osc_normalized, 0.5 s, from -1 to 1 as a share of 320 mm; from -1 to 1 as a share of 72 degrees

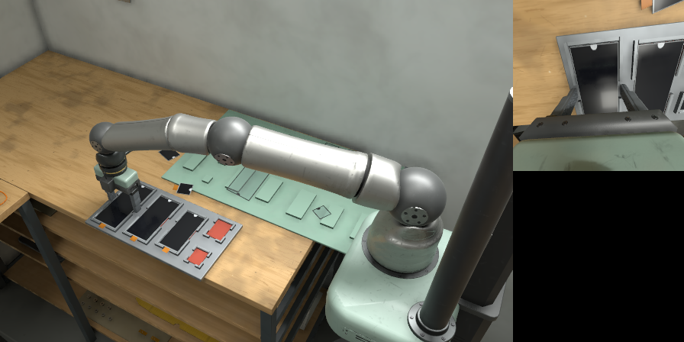R 753 115 25, 0 1 -100, -100 2 0, 80. Base. Camera -19 728 990, 36 -63 -69, -87 -49 -1

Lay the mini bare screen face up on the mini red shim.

[0.026, -0.260, 0.074, -0.035, -0.010, 0.289, -0.11, 0.000, 0.000, 0.000]
